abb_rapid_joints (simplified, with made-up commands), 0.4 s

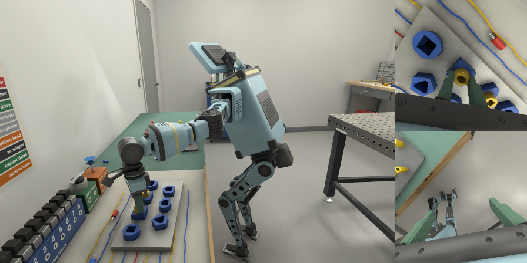R joints 160 66 -85 123 -48 115 -113, 307 -303 331, 0 0 -100, 0 -100 0, 110. L joints 114 112 -93 54 -86 86 -1, 106 846 56, 0 0 -100, 84 -54 0, 27. Torso joints 399. Base. Camera -381 1263 528, 48 -81 -33, -87 -49 -4
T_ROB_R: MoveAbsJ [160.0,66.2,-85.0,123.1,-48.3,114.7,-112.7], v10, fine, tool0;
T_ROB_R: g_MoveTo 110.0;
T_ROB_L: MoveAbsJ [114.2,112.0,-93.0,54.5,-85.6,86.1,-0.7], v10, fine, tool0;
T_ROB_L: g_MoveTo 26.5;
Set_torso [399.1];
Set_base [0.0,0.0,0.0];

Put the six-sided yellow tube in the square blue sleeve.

T_ROB_R: MoveAbsJ [160.0,66.1,-85.0,123.1,-48.3,114.7,-112.6], v10, fine, tool0;
T_ROB_L: MoveAbsJ [114.4,111.8,-93.9,53.9,-85.0,85.6,-1.0], v10, fine, tool0;
T_ROB_L: g_MoveTo 18.1;
Set_base [-0.1,0.2,0.0];
